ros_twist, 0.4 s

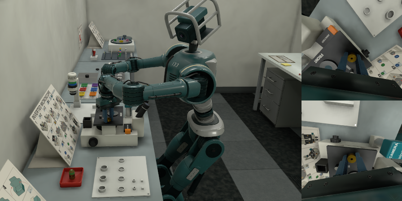R 454 -91 159, 1 0 -100, -94 -33 -1, 24. L 453 79 159, -1 0 -100, 82 57 -1, 24. Base. Camera 367 1456 847, -8 -92 -39, -100 8 3

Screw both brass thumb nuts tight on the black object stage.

right_twist: {linear: {x: 0.000, y: 0.000, z: -0.002}, angular: {x: 0.00, y: 0.00, z: 0.00}}
right_gripper: {position: 0.039}
left_twist: {linear: {x: 0.000, y: 0.000, z: -0.002}, angular: {x: 0.01, y: -0.01, z: -0.02}}
left_gripper: {position: 0.039}
cmd_vel: {linear: {x: 0.000, y: 0.000}, angular: {z: 0.000}}
